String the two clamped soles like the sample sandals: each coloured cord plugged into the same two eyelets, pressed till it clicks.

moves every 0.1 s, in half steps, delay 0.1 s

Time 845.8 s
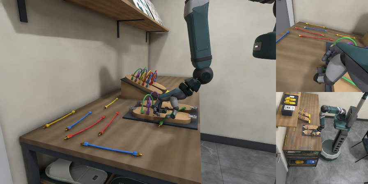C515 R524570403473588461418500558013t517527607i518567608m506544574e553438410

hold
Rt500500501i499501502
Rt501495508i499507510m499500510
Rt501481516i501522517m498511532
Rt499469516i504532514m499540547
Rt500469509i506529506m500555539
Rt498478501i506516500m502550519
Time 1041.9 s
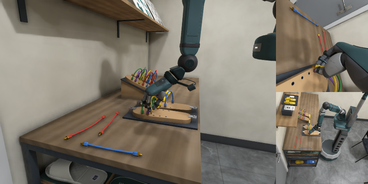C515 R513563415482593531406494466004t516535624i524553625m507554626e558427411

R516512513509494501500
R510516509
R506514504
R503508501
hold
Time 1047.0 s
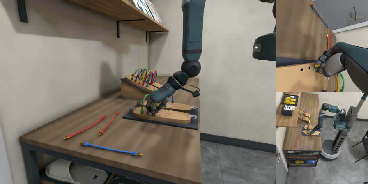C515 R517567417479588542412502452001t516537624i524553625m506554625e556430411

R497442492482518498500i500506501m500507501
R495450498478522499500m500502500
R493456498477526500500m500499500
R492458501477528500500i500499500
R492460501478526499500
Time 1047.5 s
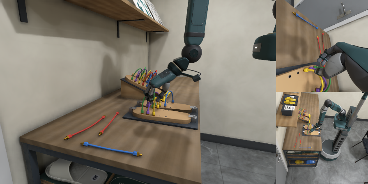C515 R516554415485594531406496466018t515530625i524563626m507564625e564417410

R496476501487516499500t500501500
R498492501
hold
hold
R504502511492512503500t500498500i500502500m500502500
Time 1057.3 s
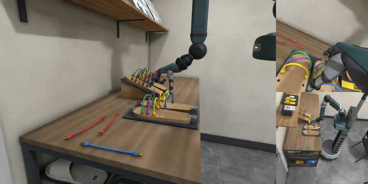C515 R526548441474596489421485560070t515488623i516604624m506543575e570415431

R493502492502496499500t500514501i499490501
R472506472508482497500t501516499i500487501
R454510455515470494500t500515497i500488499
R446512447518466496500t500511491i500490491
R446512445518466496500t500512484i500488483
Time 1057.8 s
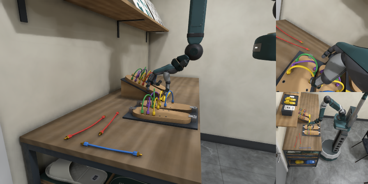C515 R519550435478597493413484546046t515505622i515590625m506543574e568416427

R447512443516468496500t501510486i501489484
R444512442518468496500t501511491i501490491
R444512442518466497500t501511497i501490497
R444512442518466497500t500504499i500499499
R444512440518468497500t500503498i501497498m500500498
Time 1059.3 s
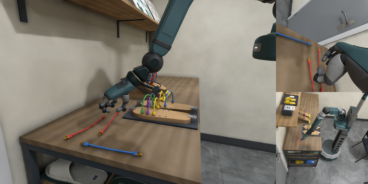C515 R473561390474593527413490452012t517527606i517565607m506543574e554436398

R441516432520470503500
R439516433521470505500
R443524438518472504500
R455544448516478503500
R472550464510484503500
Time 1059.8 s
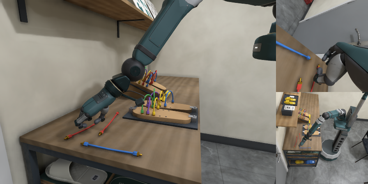C515 R457567374464586536429500429014t517526607i517568608m506543575e552452390

R487530483
R498508494501498502500
hold
hold
R500526500
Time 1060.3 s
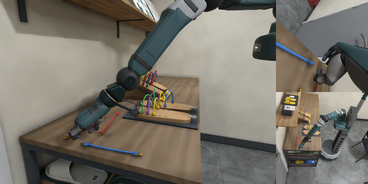C515 R454572370461585537433502426014t517526607i517568608m506543575e551462387

R502550499
R502550499
R499530498
R502514499
hold
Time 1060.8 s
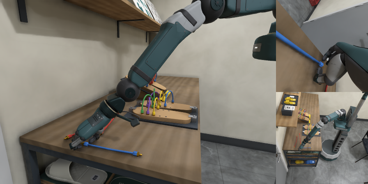C515 R454581370461585537433501426014t517526607i517567607m506543575e551471387

R502504499
hold
Rt501505500i501495501
hold
hold
Ri500495500
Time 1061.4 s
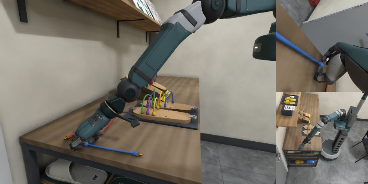C515 R454581370461585536433501426008t518530607i518564608m506543575e551471387

Rt500502500i500495500
Ri501495500
Rt500503500i500499500
Rt500500499i500499499m500500499
Rt500501498i500497498m500500497
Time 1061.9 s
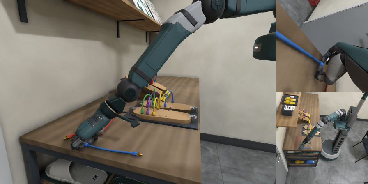C515 R454581370461585536433501426004t517533607i518561608m506543575e551471387

Rt501502498i501495498
Rm500500497
Rt501504499i501495499m500500497
Rt500504499m500500497
Rt500504499m500500497
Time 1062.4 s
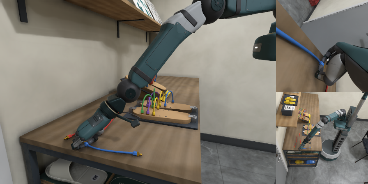C515 R454581370461585537433501426002t518534605i519558607m506543570e551471387

Rt500505499i501495499m500500497
R501500502m500500497
R501486502m500500497
R503466501t500505498i501494498m500500497
R506434500t500504498
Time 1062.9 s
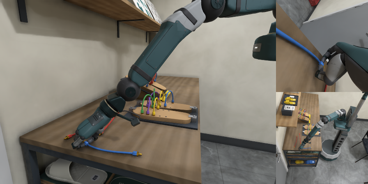C515 R454578370461585537433501426001t518534606i519558608m506544565e551467387

R512410498t500502499i500496498m500501498
R518402496497500499500i500497498m500501500
R521402494495502498500t500503499m500501501
R531402493490508495500i501496498
R543404490484514491500t500505498m500501500
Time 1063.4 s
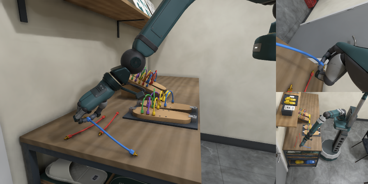C515 R459553368463586534431499427002t518534606i519557608m506545564e554441387

R553406487477520489500i501495497m500500499
R557410487474524488500i501494497
R564418500476524488500m500500499
R573428513480524486500t500506498
R579450535486522484500
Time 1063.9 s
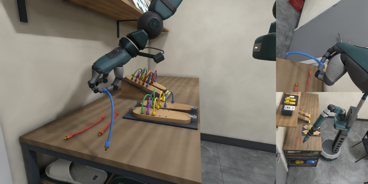C515 R476531367477595522418493443002t518534606i519557608m506545563e566416389

R581470553491520482500
R582486566495520481500
R581492570497518482500
R582494572498518484500
R580496573498520484500
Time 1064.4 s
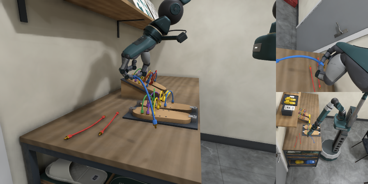C515 R499527382494598519409503459001t518534606i519557608m506545563e577402396

R581496575497520482500
R581496575497522482500
R581496575497522482500
R581496575498524484500
R581496575496526484500
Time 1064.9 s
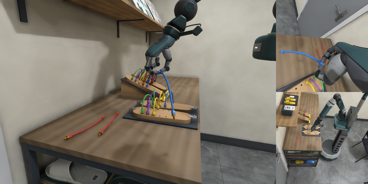C515 R519526398511598516404514475001t518535606i519557608m506545563e585395402

R581496575496528484500
R580496577496528484500
R580496577496530484500
R573496569496528484500
R563498560497526486500
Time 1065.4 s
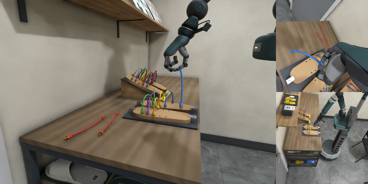C515 R540524416526596507404526499001t518535606i519557608m506545563e595389410

R552500555497522491500
R545504552497520492500
R537518553500514496500t500504498
R527532556504508500500i500495497
R520544559508504504500t500502499i500497498
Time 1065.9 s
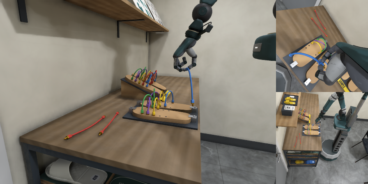C515 R553528430533595501407532516002t518534606i519557608m506545563e598388418

R514550561509500507500i500496498m500499502
R514554565513498512500t500503499
R516556571518498515500t500504498m500500501
R519556574521498516500t500505498i501495497m500501499
R520556576523498517500i501494497
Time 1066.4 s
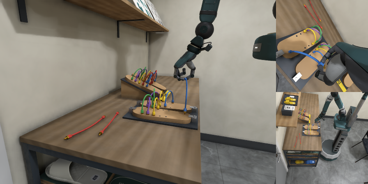C515 R556541446524596511404522518002t518534607i518557608m506544565e589396428

R520562571525498516500t500506498
R517568564524498512500m500500499
R515572556523498511500
R514576550521498509500i501494496
R512578543518500508500
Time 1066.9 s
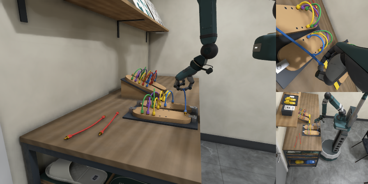C515 R561560464512594533402505520001t518534607i518557608m506545563e577420450

R509576537515500507500
R508566527510502505500
R507554519
R503530509t500504498i501495497
Rt500503499i501496498
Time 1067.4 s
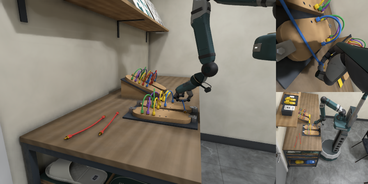C515 R562575471509591540402501521001t518534607i518557608m506545563e573438458

R500500500500500500500t500502499m500499502
Ri500497498
Rt500502499
Rt500501500i500499500m500501499
Rt500499500i500501500
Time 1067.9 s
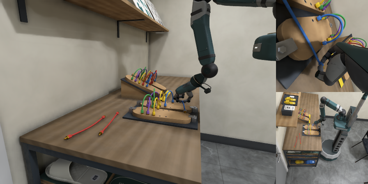C515 R562576471509591540402501521002t518533607i518557608m506544564e573439459

Rt500497501i500503500
Rt500495501i500505500
Rt500492500i499509499m500499504
Rt500496500i499507500m500498507
Rt500499499i499504500m500498508
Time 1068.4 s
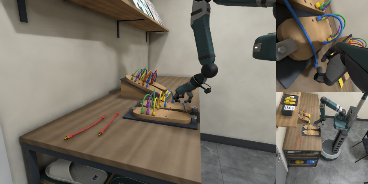C515 R562576471509591540402501521014t518526607i518566608m506544567e573439459

R500496500m500500506
R500476500m500500504
R500460500
R500468500
R500488500
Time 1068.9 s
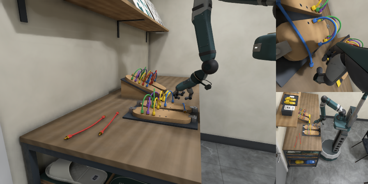C515 R562570471509591540402501521013t518527607i517567608m506543574e575433457

hold
hold
hold
Rt500498504i500504506m500500505
Rt500488513i500516515m499503521
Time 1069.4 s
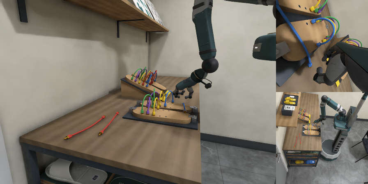C515 R562570471509591540402501521013t518527607i517567608m506543574e575433457

Rt499473517i504530516m498524542
Rt499466512i506532509m499555545
Rt499474504i505519502m501554529
Rt498486499i504507500m502540509
Rt498494498i502504499m502519500
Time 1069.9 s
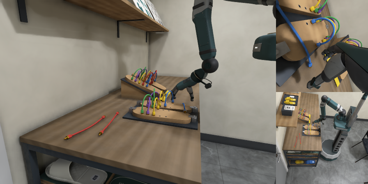C515 R562570471509591540402501521091t517492624i522603625m505594626e575433457

Rt499497499
hold
Ri500502499m500501500
hold
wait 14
R501492491507500512500t500518502i500491500m500488500
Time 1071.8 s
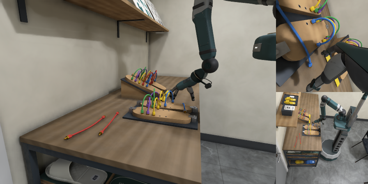C515 R562570471509591540402501521096t515488623i523601626m507607625e575433457

R505484483513502523500
R505480479517502528500m500488500
R505480479517502528500t500511500i501493499m500488500
R505482479515500529500t500512500i501490500m500488500
R504482482514500527500t500505500i500490500m500488500
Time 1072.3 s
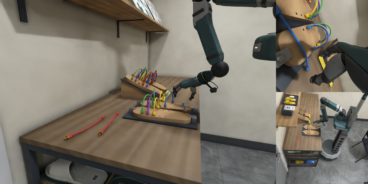C515 R563565466490585551405476521062t515510625i524587626m507587625e571443458

R502488489509500518500t500503500i500490500m500494500
Rt500502500i500496500m500495500
Ri500496500m500496500
R500500500t500503500
Rt500501500m500499500
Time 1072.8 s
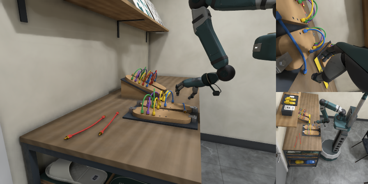C515 R562563465483582555408468520047t515515625i524578626m507578625e569447458

Rt500508499i500495499m500496499
Rt500501500i500500499m500499500
Ri500501500
hold
Rm500501500
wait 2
R501524502494502496500t500512500i500488500m500488500
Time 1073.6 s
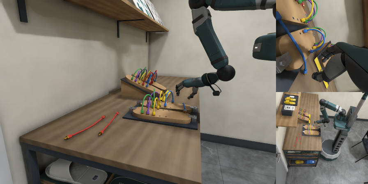C515 R563563465483582555408468520046t515517625i524578626m507577625e569447458

R501546502490502491500t500506499i500497500m500498500
R500550504491502493500i500496500m500497500
R500542504494502496500t500505500i500495500m500495500
R500534506497502497500t500503500i500494500m500495500
R499524509i500494500m500495500
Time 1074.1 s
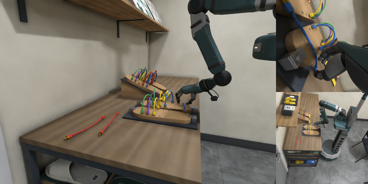C515 R563574466488586550406473523029t515525624i524569626m507569626e569453459

R498514505t500503499i500497499m500498499
Rt500510497i499494498m500494498
Rt502517496i499491498m499492497
R500500500t502516495i499492498m499492497
Rt501512496m500494498
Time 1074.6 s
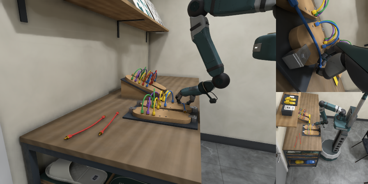C515 R562576467489586550406474524007t516538621i523559624m506561623e569455460

Rt499487504i501508502m501505503
Rt498484505i501509502m501506503
Rt498483504i501509502m500507502
Rt500494501i500502500m500502500
hold
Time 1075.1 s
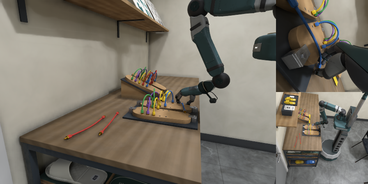C515 R562576467489586550406474524024t514528625i524567626m507567626e569455460

Ri500498499
Rt501505500i500495500m500494500
Rt501506500
Ri500496500m500495500
Rt501505500i500495500m500494500
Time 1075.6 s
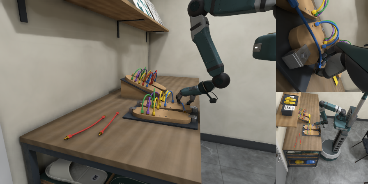C515 R563576467489586550406474524015t515532625i524563626m507562626e569455460

Rt500505500i500495500m500494500
Rt500505500i500495500m500499500
Rt500501500i500494500
Rt500502499i500497500m500499499
Rt501507498i499497499m499494498
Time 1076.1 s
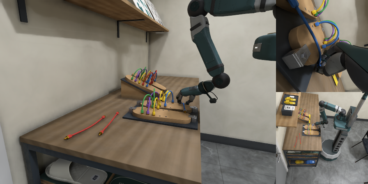C515 R563576467489586550406474524007t515535625i525557626m507559626e569455460

Rt501514495i498495497m499491497
Rt502518494i498493497m499491497
Rm500491496
Rt501513496i499494498m500492497
Rt501511496i499495498m500493497
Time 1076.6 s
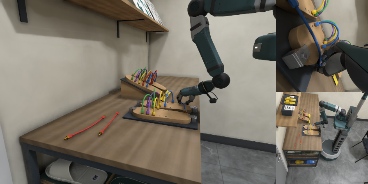C515 R563576467489586550406474524004t515538624i524557626m507557626e569455460

hold
R500496500i499494498
R497470497496502500500
R492440495489502498500
R484414485479504495500
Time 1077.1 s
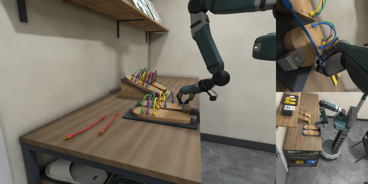C515 R562572466489587548407475525004t515537624i524557625m507557626e569452459

R476402475471506496500
R472396470468508495500t501512496i498494498
R470398466467508493500t501514495m499492496
R461410453469502492500t501515495i498493497m499491496
R451430437476496492500t501516494i498492497
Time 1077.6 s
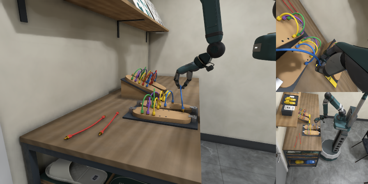C515 R556547458496597524407488535004t515537624i524557626m507557626e578414445

R440460424483486494500
R432484414489480498500
R431498411491476499500
R431506411494478500500
R437518417491484505500
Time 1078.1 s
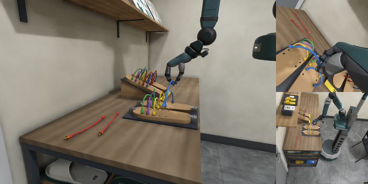C515 R539539437498599511403495522004t516538624i524557625m506557626e582401426

R448534430489492510500
R471556462487506518500
R495568493488518524500
R509562512484526525500
R512550515481528524500
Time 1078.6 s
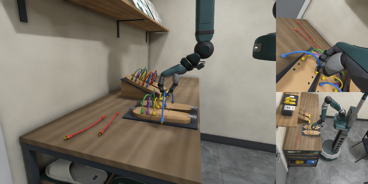C515 R531552427484599502405484526004t516538624i524557625m506557626e568413421

R509536514480528520500
R507524514478526517500
R507520514478526515500
R507520514478526515500
R507520514476526515500
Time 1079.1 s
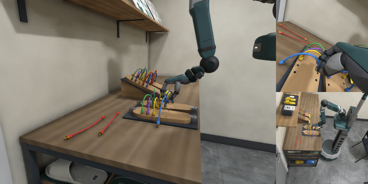C515 R533559430467594489418477553004t516538624i524557625m506557626e560429428

R506520515477526517500
R500522517480522514500
R496524518485518510500
R497522514491512505500
R498520507
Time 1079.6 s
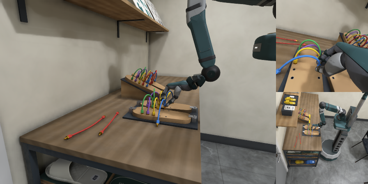C515 R532566434453586481434480572004t516538624i524557625m506557626e557442433

R499512503
R500504500500500500500
hold
hold
hold
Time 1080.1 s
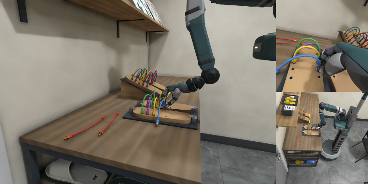C515 R532567434452586481434480573004t516538624i524557625m506557626e557444433

R500498500
R500492500
R495492504t501513496i499493498
R492498507t501511497i499494498m500493497
R494506507500502500500
